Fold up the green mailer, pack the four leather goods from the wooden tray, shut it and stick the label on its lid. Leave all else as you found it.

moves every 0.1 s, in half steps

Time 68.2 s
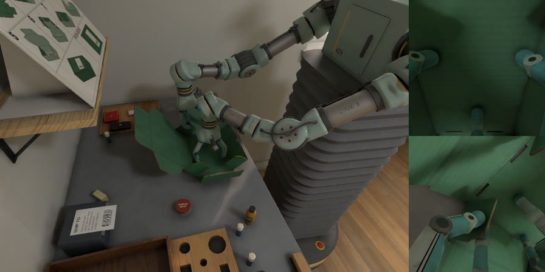C543 R487657442510599493546489412072t500503643i598556627m491513645e545603476 L506671413500600500428500431105t500560647i551471646m446469645e564607373

R554526503505500477500
R545528501504500480500
R536526501503500484500
R526522501
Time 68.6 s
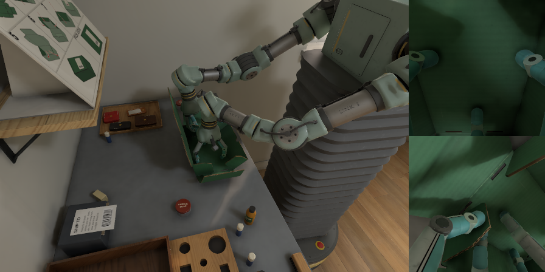C543 R494661442520598495544487411072t500503643i598556627m490512645e546605475 L506671413500600500428500431105t500559647i551471646m446469645e564607373

R518516502502500492500
R514510501
R510506500
hold
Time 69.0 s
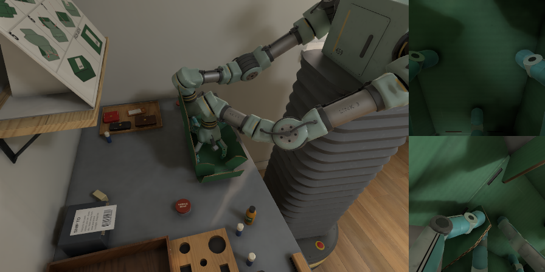C543 R496663442523597496544486411072t500503643i598556627m490512645e546605475 L506671413500600500428500431105t500560647i551471646m446469645e564607373

hold
L519484496497500495500t500504500
L527440496i504498501m499499501
L537398498500492502500t500504500i504498500m499497501
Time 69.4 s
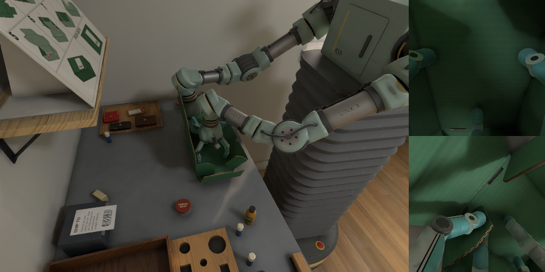C543 R495663442523597495544485411073t500504642i598556627m490513645e546606475 L508666412502600499428501431110t500563647i554469647m445468646e564608372

L545374499500484512500t500504499i504498500m498498500
L565386503499474516500t500503500
L581408513499470516500e497488446
L599438527500470512500e487474446
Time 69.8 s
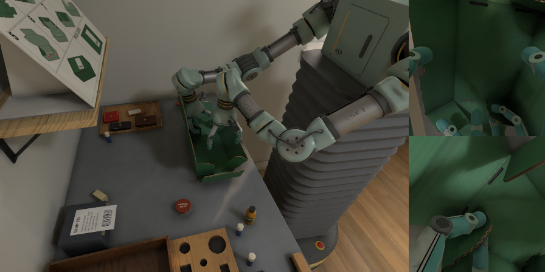C543 R496663442523597495544485411073t500504642i598556627m490513645e547606475 L519648414493600499439495421117t500567647i557467647m443467646e565608362

L613462536500472508500
L609480537501476504500
L593486532500480502500
L559490520500488500500
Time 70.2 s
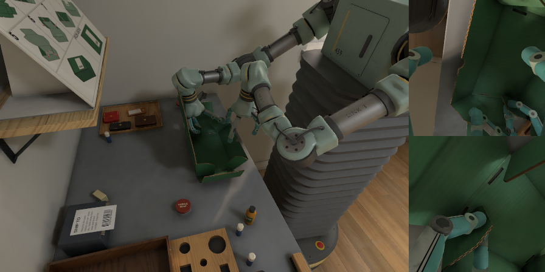C543 R496663442523597495544485411073t500504642i598556627m490513645e547606475 L536645420489599498451493413117t500567647i557467647m443467646e563604357

hold
L510496502500498498500
hold
hold
Lt500488500i491505500m508505500
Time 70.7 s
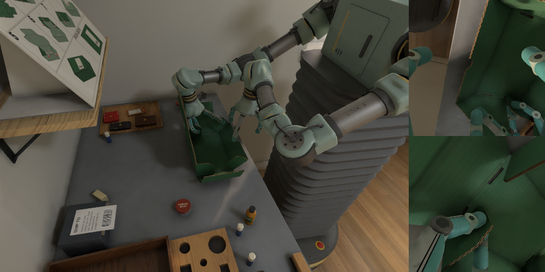C543 R496663442523597495544485411073t500504642i598556627m490513645e547606475 L538644421490599498452493412117t500567647i557467647m443467646e562603357

L502498500t500470501i481511501m517510501
Lt500480503i487508503m517510500
Lt500474498i489506503
Lt500467488i490506502
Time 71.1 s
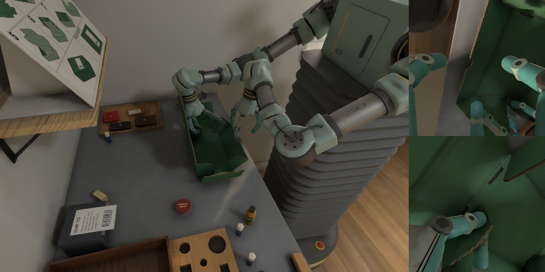C543 R496663442523597495544485411073t500504642i598556627m490513645e547606475 L538644421490599498452493412078t500543649i543475649m458476647e562603357

Lt500467487i487507501
Lt500472484i487507500
Lt500479487i487507500
Lt500481488i487507499
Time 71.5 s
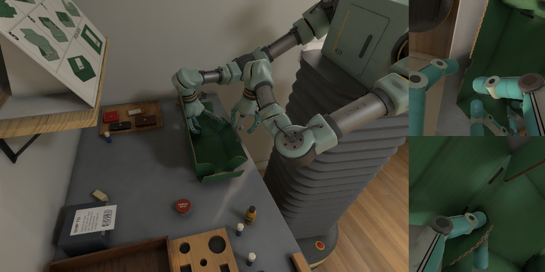C543 R496663442523597495544485411073t500504642i598556627m490513645e547606475 L538644421490599498452493412039t500504633i530483650m461478646e562603357

Lt500484489i487508498
Lt500485489i487508497
Lt500486482i490506497
Lt500487483
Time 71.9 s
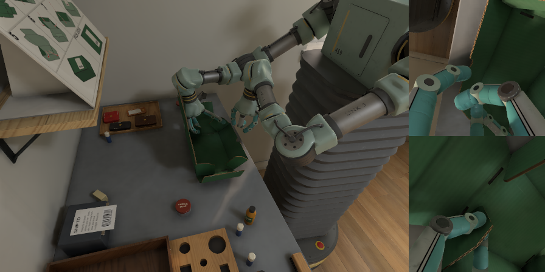C543 R496663442523597495544485411073t500504642i598556627m490513645e547606475 L538644421490599498452493412037t500482619i515492648m461478646e562603357

L506500501t500493488
L523518517t500497492
L542540531t500500494
L549560539t500500496e543560538
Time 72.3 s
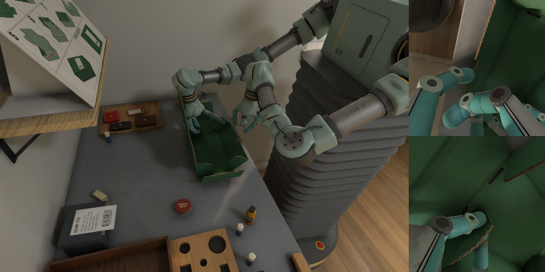C543 R496663442523597495544485411073t500504642i598556627m490513645e547606475 L540646422490599498452493412040t500473602i511494646m461478646e563605359

L544570534
L526570522
L507562508
L476540497t500500501
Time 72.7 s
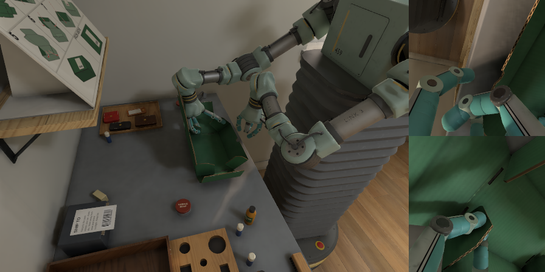C543 R496663442523597495544485411073t500504642i598556627m490513645e547606475 L546658427490599497452493412040t500473599i510494646m461478646e572616364

L453518490
L443494490t500499502e491492506
L447478491t500499502m498501500
L451474492t500499502m493504501
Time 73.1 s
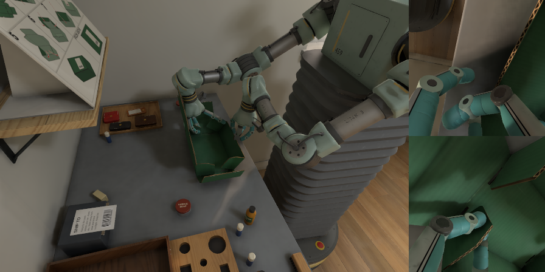C543 R496663442523597495544485411073t500504642i598556627m490513645e547606475 L539661427490600498452494413039t500472601i510494646m465476646e571615365

L453476492t500500501m490505501
L462482494500500500500m487506501
R508502502502500500500 L476488497m487504501
R508504502499500516500 Lm489501500
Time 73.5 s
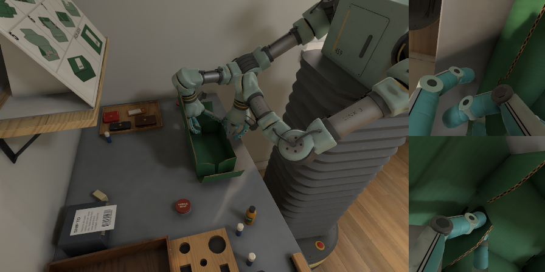C543 R496663442523597495544485411072t500504642i598555627m490513645e547606475 L531658425490600498451494413042t500472602i510494646m458481647e568612365

R512504502493500531500 Lm494496500
R514504503491502543500 Lm498493499
R516502503490502547500 Lm503492498
R512500500493502533500 Lm506493497
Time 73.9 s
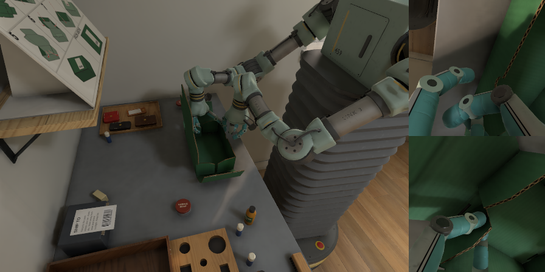C543 R496663443502600491546491412075t500504642i601557624m490513645e555615484 L530658425490600498452493413043t500472602i510494646m459475647e568612365

R510502500496500518500i495499504 Lm508497497
Ri494499505 Lm505503498
Ri494500505 Lm500505501
Ri494499505 Lm496505502
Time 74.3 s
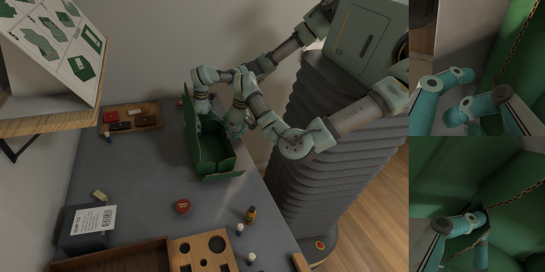C543 R496662443497599489547491412074t500504642i599558624m490513645e557617486 L530658425490599498452493413040t500472602i510494646m465475644e568612366

Ri494498505 L505494497
Ri494496506 L528474483m496502502
L551454464502502500500
L559438433504502499500
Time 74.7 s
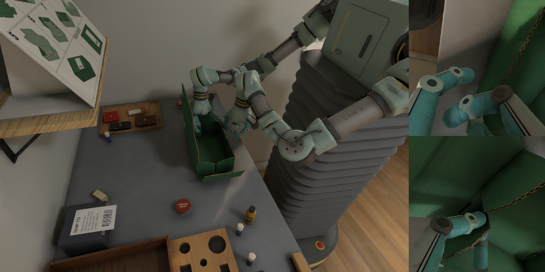C543 R496663443497599488547491412072t500504642i596557627m490513645e557617486 L534654423490599498452494413041t500472602i510494646m460478647e567611362

L555436405506504499500m501500500e501468388
L535440383e512466376
L518448373505502497500e524468376
L501454367505502497500e533468380
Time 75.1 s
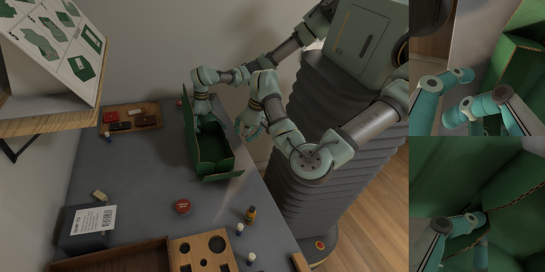C543 R496663443496599489547492412072t500504642i596556627m490513645e558617486 L540644406490599502450497413041t500472602i510494646m461478647e569605341

L493458368505502497500e542470386
L489460367e547470393
L487462368502502498500e551472404
L474474372502502498500e553484421
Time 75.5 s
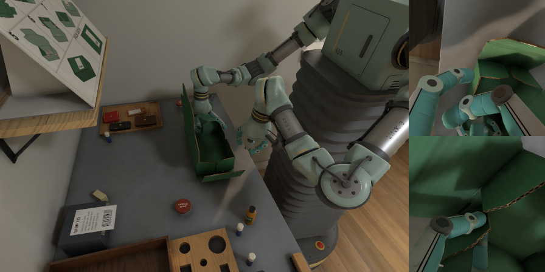C543 R496663443496599489547492412072t500504642i596556627m490513645e558617486 L539638383491600505449500414041t500472602i510494646m461478647e577600322

L458488377504504499500
L443504382504504499500
L436510387504502499500
L439512401504502499500
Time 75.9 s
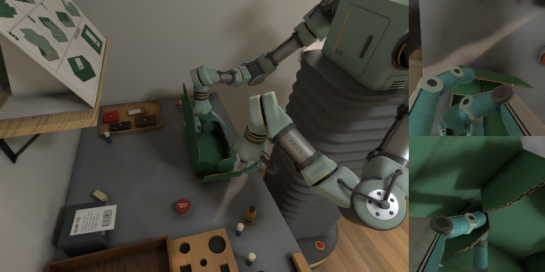C543 R496663443496599489547492412072t500504642i596556627m490513645e558617486 L530637362493599508447503415041t500472602i510494646m461478647e585600313

L449512420e510512502
L469506451
hold
L499498496
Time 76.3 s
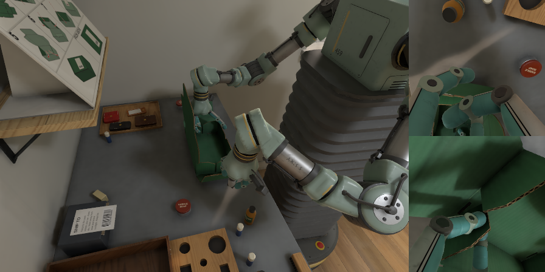C543 R496663442496599489547492412072t500504642i596556627m490513645e558617486 L523639351493599510447505415041t500472602i510494646m461478647e586601313

hold
hold
hold
hold
L501498504
